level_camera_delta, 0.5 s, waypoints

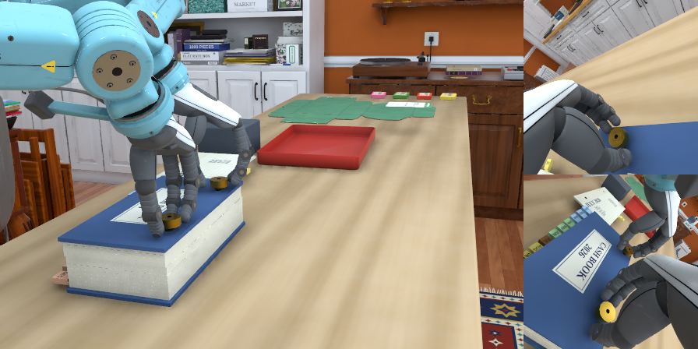R -114 222 609, 0 100 -1, 35 1 94, 33, tips 15 23 124, 24 70 125, 7 71 125. L -68 218 764, 0 100 0, -94 0 -34, 32, tips 15 -23 124, 23 -71 125, 6 -71 125. Base. Camera 309, -1 27 96, 100 2 0

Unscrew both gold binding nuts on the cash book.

R500499501500578500499t500500500i500499500m500500500 L499501500500578500501t500500500i500500500m500501500 B500500500
